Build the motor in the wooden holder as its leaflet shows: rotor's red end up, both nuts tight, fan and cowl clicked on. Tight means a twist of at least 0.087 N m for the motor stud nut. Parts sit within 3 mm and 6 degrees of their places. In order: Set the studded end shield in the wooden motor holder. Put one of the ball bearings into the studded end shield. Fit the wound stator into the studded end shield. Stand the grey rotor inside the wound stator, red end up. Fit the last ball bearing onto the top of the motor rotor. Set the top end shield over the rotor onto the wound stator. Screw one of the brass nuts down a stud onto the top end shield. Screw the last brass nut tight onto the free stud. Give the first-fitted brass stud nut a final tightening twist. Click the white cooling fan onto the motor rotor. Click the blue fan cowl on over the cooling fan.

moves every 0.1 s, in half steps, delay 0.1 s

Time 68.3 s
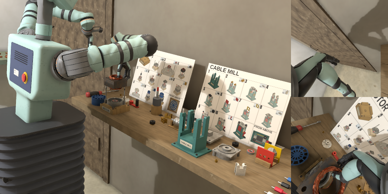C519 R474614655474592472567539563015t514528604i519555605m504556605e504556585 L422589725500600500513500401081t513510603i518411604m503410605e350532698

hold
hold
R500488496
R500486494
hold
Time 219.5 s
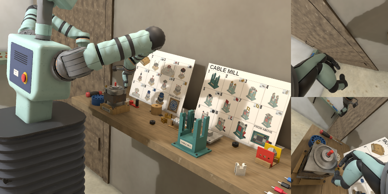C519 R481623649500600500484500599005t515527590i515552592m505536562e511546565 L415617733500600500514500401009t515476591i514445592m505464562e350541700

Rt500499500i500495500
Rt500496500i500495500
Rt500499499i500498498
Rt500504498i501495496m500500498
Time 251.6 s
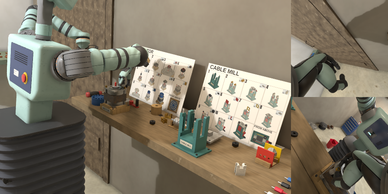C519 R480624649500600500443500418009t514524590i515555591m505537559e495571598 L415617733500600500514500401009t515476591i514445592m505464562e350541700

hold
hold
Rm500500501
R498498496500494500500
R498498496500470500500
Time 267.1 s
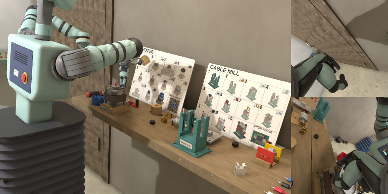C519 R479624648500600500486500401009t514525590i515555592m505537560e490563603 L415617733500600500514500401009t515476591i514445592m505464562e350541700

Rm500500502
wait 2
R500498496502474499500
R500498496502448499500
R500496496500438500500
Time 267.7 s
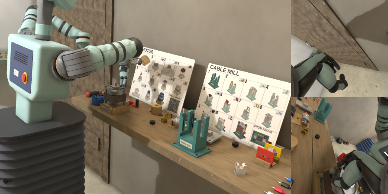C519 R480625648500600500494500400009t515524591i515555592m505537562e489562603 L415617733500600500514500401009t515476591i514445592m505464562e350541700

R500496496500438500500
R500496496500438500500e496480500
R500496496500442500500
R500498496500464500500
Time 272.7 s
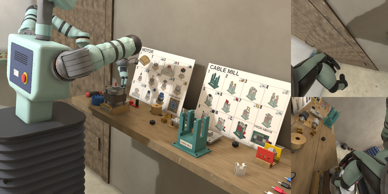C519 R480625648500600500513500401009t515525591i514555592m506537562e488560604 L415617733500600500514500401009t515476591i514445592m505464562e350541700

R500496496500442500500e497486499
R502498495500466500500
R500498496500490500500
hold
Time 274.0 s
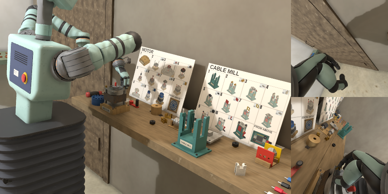C519 R480625648500600500545500411002t515528591i516548593m506537562e488556603 L415617733500600500514500401009t515476591i514445592m505464562e350541700

Rt502513491i503485489m500500497
R498496496500506500500t503519487i505480484
R498496496500530500500m500500497
R499496498500556500500t503521487i505479484m500500497
R497496499500570500500
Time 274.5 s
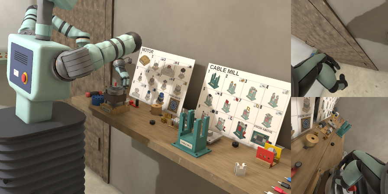C519 R480625648500600500536500407000t514529590i516547592m506537559e488557604 L415617733500600500514500401009t515476591i514445592m505464562e350541700

R497496499502572499500t504521486m500500497
R497498499502572499500i505478482
R497498499500566500500
R499498498500542500500t506521485m500500498
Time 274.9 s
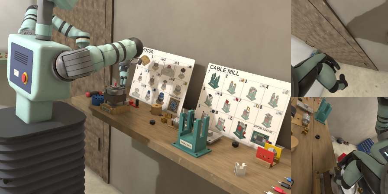C519 R480624648500600500483500401000t512529591i516547593m506537556e490564603 L415617733500600500514500401009t515476591i514445592m505464562e350541700

hold
hold
Rt507521485i505479483m500501498
Rt507519487i505480485
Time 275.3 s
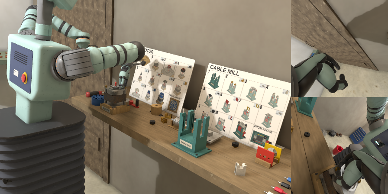C519 R479624648500600500465500406000t512529591i516547592m506537554e492566601 L415617733500600500514500401009t515476591i514445592m505464562e350541700

Rt506517488i504482487
Rt505514491i503485490
Rt501505497i501495497
Rt499500500i500501500m500500501
Rt500499500
Rt500497500i500502500
Rt501497500i500502500
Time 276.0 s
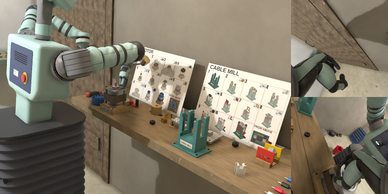C519 R479624649500600500465500406002t511529591i515548593m506538553e492566601 L415617733500600500514500401009t515476591i514445592m505464562e350541700

Rt501494500i499506499m500499501
Rt502496500i499507499m500499504
Rt502498500i499504499m500500505
Rt502501500m500500505
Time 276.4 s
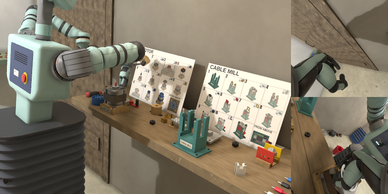C519 R480624649500600500465500406009t512524591i515554592m506537555e492566601 L415617733500600500514500401009t515476591i514445592m505464562e350541700

Ri500499500m500500505
hold
hold
R498498496500472500500
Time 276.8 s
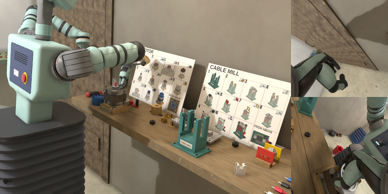C519 R480624649500600500465500406009t514524591i515555592m506537561e492566601 L415617733500600500514500401009t515476591i514445592m505464562e350541700

R500498496500446500500m500500501
R498496494500438500500
R498496494500436500500
R502496495500436500500
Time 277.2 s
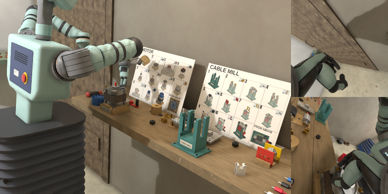C519 R480625648500600500497500400008t514525591i515554592m506537562e489562603 L415617733500600500514500401009t515476591i514445592m505464562e350541700

R502496495500440500500e494480500
R500496496500464500500
hold
hold
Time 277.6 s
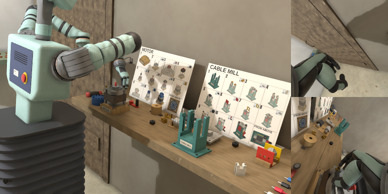C519 R480624648500600500537500407008t514525591i515554592m506537562e488557604 L415617733500600500514500401009t515476591i514445592m505464562e350541700

R498498496500500500500t500502500i500497500
Rt500504500i500495500
hold
Ri501495500
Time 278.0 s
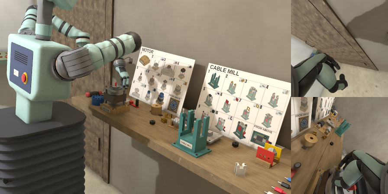C519 R480624648500600500537500407006t514526591i515552592m506537562e488557604 L415617733500600500514500401009t515476591i514445592m505464562e350541700

Rt500502500i501495500
Rt500497500i501495500
Rt501502498i501496498
Rt502511493i502489492m500500498
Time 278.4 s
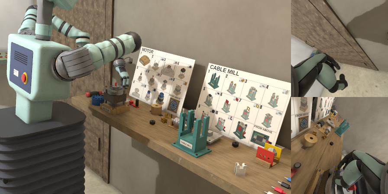C519 R480624648500600500537500407002t514528591i516548593m506537562e488557604 L415617733500600500514500401009t515476591i514445592m505464562e350541700

Rt503520488i504483486m500500497
Rt503520487i504482485
R501496497502504499500t503521487i504480485m500500497
R499496498502530499500m500500497
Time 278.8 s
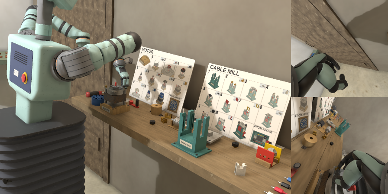C519 R480625648500600500537500407001t515529590i516547592m506537560e488557604 L415617733500600500514500401009t515476591i514445592m505464562e350541700

R499498498500558500500i505480484
R498498501500570500500m500500497
R498498501500572500500
R497498499500572500500
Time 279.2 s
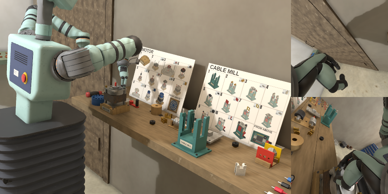C519 R480624648500600500495500400000t512529591i516547592m506537556e489561603 L415617733500600500514500401009t515476591i514445592m505464562e350541700

R499500498500566500500i505479483m500500498
R499500498500542500500
hold
R503500497t506521485m500501498
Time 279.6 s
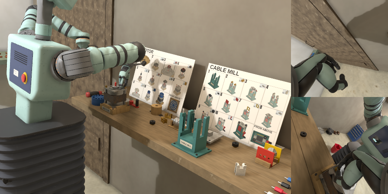C519 R479624649500600499458500409000t512529591i515547592m506537554e492567601 L415617733500600500514500401009t515476591i514445592m505464562e350541700

hold
hold
Rt503512494i502489493m500500501
Rt500500501i500499500m500499501
Rt500499500i500501500
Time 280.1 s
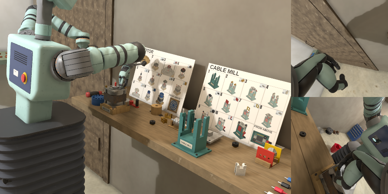C519 R479624649500600499457499410001t512529591i516547592m506538552e493567601 L415617733500600500514500401009t515476591i514445592m505464562e350541700

Rt500498500i499502500
Rt500497500i499502500
Rt500497500i499502500
Rt501494500i499507499m500500503
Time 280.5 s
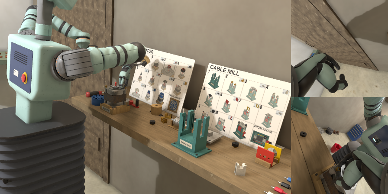C519 R480625649500600499458500409003t511527591i515549593m506537553e493567601 L415617733500600500514500401009t515476591i514445592m505464562e350541700

R498496496t502497500m500500505
Rt503499500i500504499m500499506
Rm499500505
Ri500499500m499500504
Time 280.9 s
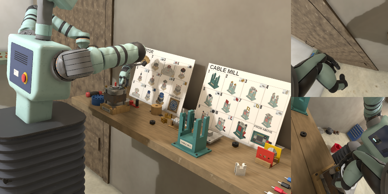C519 R480624649500600499458500409010t513523591i514555592m506537558e493567601 L415617733500600500514500401009t515476591i514445592m505464562e350541700

hold
Rm500500502
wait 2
R498484496e500502500 L506496489
R500470496e500488496 L516494476500498500500
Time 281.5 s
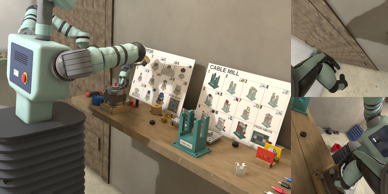C519 R480624649500600499458500409009t514524591i515555592m505536562e493567601 L415617733500600500514500401009t515476591i514445592m505464562e350541700

R504458490501496502500e502472495 L531490456
R511450480501488502500 L546488439500496500500
R530454457500468500500 L556490427500494500500
R547462437500450500500 L561490418500494500500
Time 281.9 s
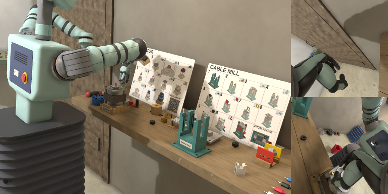C519 R481616647500600500462500408009t514524591i515555592m505536562e494562599 L421616724500600500516500401009t515476591i514445592m505464562e357539701

R558470421500440500500 L564488414500494500500
R564478414499434498500 L565488416500494500500
R566484414497432499500 L563490417500494500500
R566488414498430501500e531456420 L563490417
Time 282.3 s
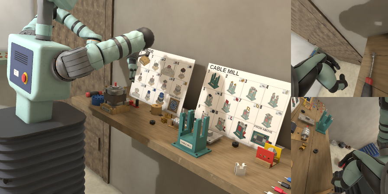C519 R493610631500600501504501400009t514524591i514555592m505536562e501548586 L435614707500600501520501402009t515476591i514445592m505464562e376536699

R566492414498430501500e531464409 L563492417498496501500
R566496414499430498500e524466403 L563492417498494501500
R567500413499430498500e521474391 L563494417499494498500
R566500414497430499500e517484382 L561494418499494498500
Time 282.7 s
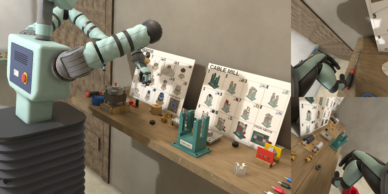C519 R507609613500600501554501416009t514524591i514555592m505536562e508539565 L449613688499600500524500403009t515476591i514445592m505464562e395535692

R564506414497432499500 L561496418500494500500
R563512417500434500500 L561496418500494500500
R553518425500440500500 L562498420499496498500
R542522439499450498500 L562500420499496498500
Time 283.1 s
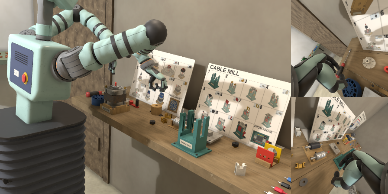C519 R522611594499600501589501455009t514524591i514555592m505536562e510538537 L463612670499600500529501404009t515476591i514445592m505464562e413536680

R528522462499468498500 L559506423499494498500
R512518482499486498500 L553514430
R502510495500496500500 L538522451499498498500
L522528471499498498500
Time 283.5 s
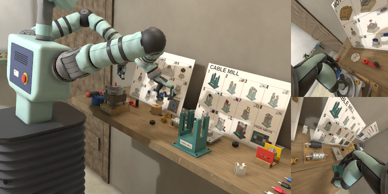C519 R529616584500600500598500479009t514524591i514555592m505536562e508542521 L476614652499600500533501406009t515476591i514445592m505464562e426541665

L509528485
L500524496
L496512502
L496502502
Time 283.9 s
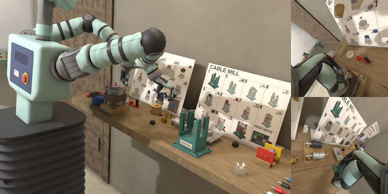C519 R529617585500600500598500480009t514524591i514555592m505536562e508542521 L480621648499600500534500406009t515476591i514445592m505464562e431546661

hold
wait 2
R496496500
L496504502
L494514502
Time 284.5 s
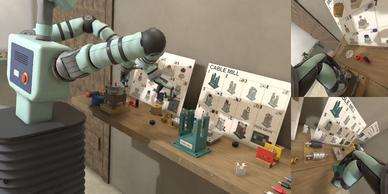C519 R529617585499600500598501479009t514524591i514555592m505536562e508542521 L480621648500600500534500406009t515476591i514445592m505464562e431546661

L494516502500498500500
hold
hold
hold
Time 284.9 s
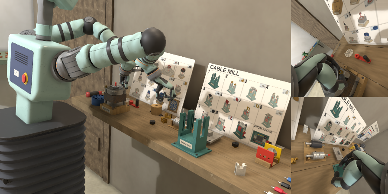C519 R529617585499600500598501479009t514524591i514555592m505536562e508542521 L480624649499600500534500406009t515476591i514445592m505464562e431548661

Lt500495500i501505500
hold
Li501505500
Li500505500
Lt500504500i500505500
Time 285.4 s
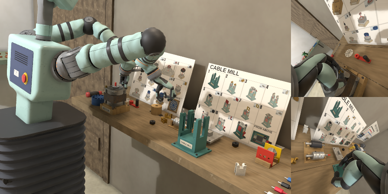C519 R529617584500600500598501479009t514524591i514555592m505536562e508542521 L480624649499600500534500406002t515472591i515450592m505464562e431548661

Lt500503500i500501500
Lt501494496i502507495m500500499
Lt502484491i503514489m500500497
Lt503479487i504519485
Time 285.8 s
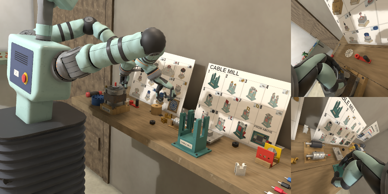C519 R529617585500600500598500479009t514524591i514555592m505536562e508542521 L479624649499600500534500406001t515472590i516453591m505464562e431548661

Lt503482489m500500497
L498498501499516498500t503480488i504520485m500500497
L499498503499546498500e489492520
L499498503500566500500m500500497
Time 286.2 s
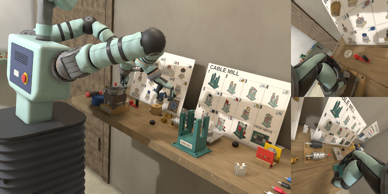C519 R529617584500600500598501479009t514524591i514555592m505536562e508542521 L480624649500600500525500403000t515471590i516453592m505464558e431548662

L499498503500572500500
L501498502500572500500e476492536
L501500502500572500500i505521483m500500498
L501500502500556500500
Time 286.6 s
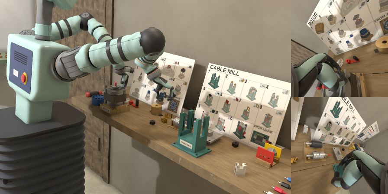C519 R528616585500600500598500479009t514524591i514555592m505536562e508542521 L480624649500600500472500404001t518471590i515452592m506464555e426544669

L500500500500526500500
hold
Lt499480487m500499499
hold
hold
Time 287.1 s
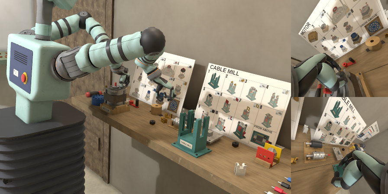C519 R529617585500600500598500479009t514524591i514555592m505536562e508542521 L480624649500600500454501411001t518471590i515452592m506463553e423543673

Lt499489494i503512492
Lt501500500i500501500m500501501
Lt500501500i500499500
Lt501502500i500498500
Lt500503500i500497500
Lt500503500i500497500
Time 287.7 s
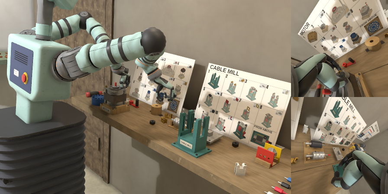C519 R529617584499600500598501479009t514524591i514555592m505536562e508542521 L480624649500600500454500411003t518473590i515451592m506464554e423543673

Lt498504500i499495499m500500503
Lt497502500m500500505
Lm500500505
Li500499500m500500505
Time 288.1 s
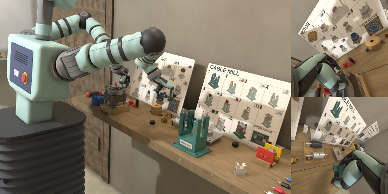C519 R529617585500600500598500479009t514524591i514555592m505536562e508542521 L480624649500600500455500411008t516476590i515446592m506464557e423543673

Lt499500500m500500504
hold
hold
L496496502500474500500
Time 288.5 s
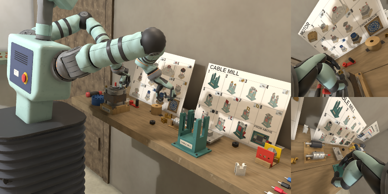C519 R529617584499600500598501479009t514524591i514555592m505536562e508542521 L480624649500600500455500411009t515476590i515446592m506464562e423543673

L496496500500446500500
L497496497500438500500
L497498499500438500500
L497498499500438500500
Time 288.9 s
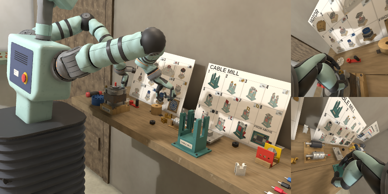C519 R529617584500600500598501479009t514524591i514555592m505536562e508542521 L480624649500600500491500400009t515476590i515446592m506464562e427545668

L497498499500442500500
L496496500502464499500
hold
hold
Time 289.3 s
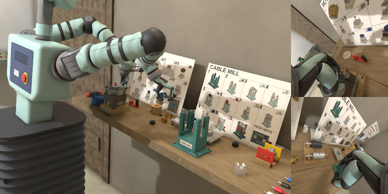C519 R529617585499600500598501479009t514524591i514555592m505536562e508542521 L480624649500600500525500403009t515476590i515446592m506464562e430547663

hold
Lt499495500i500505500
hold
Li501505500
Lt500500501i501505500
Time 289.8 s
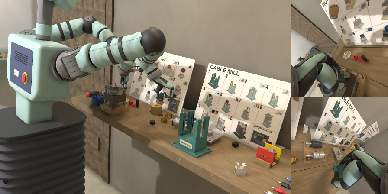C519 R529617585500600500598501479009t514524591i514555592m505536562e508542521 L480624649500600501524501403004t514473590i515449592m506464562e430547663

Lt500503500i500505500
Li500503500
Lt501494496i501507495m500500499
L497498499t502484492i503514490m500500498
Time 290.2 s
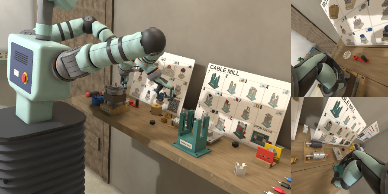C519 R529617585500600500598501479009t514524591i514555592m505536562e508542521 L480624649500600501524501403003t514474591i515453592m506464562e430547663

Lt503479487i504518485m500500497
Lt503480488m500500497
L497498499500516500500t503479487i505520484m500500497
L498498501500546500500m500500497
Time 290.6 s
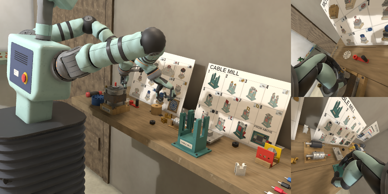C519 R529617585500600500598500479009t514524591i514555592m505536562e508542521 L480624649500600501524501403001t515472590i516453591m506464559e430547663

L498498501498566501500e479490533
L498498501498570501500m500500497
L500500500500572500500
L502500499500572500500
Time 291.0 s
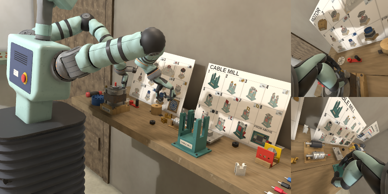C519 R528617585500600500598500479009t514524591i514555592m505536562e508542521 L479624649500600500482500402001t517472590i515453592m506464556e426545669

L500500500500556500500m500499498
L499500498500526500500
hold
hold
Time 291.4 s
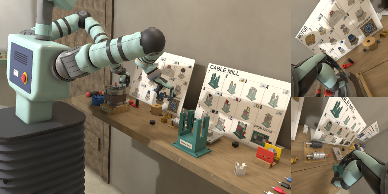C519 R529617585500600500598500479009t514524591i514555592m505536562e508542521 L480624650500600501446501416001t518472590i515453592m506463553e421543674

Lt499484491i504517488
Lt499494497i501507496
Lt500501500i500499500
Lt500502500
Li500498500
Lt500503500i500498500
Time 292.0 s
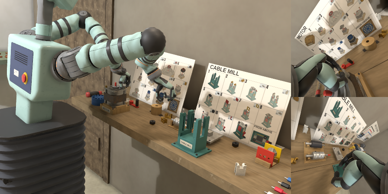C519 R529617584499600500598501479009t514524591i514555592m505536562e508542521 L480624649500600501446500416002t518472590i515452593m506463553e422543674

Lt499505500i499493499m500500502
L496496502t498503500i499493499m500501505
L496496502t498501500i500496499m500500505
Lt498499500i500499500m500500505
